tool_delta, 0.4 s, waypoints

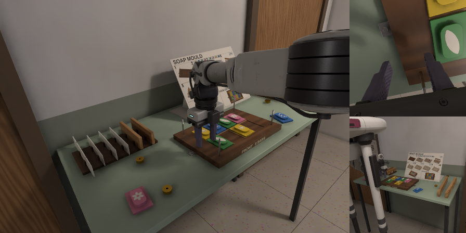R 76 377 590, 0 100 1, 82 -1 58, 50. Base. Camera 445, -3 44 90, 100 7 0

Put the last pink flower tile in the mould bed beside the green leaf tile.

R483331498500499508500 B500500500
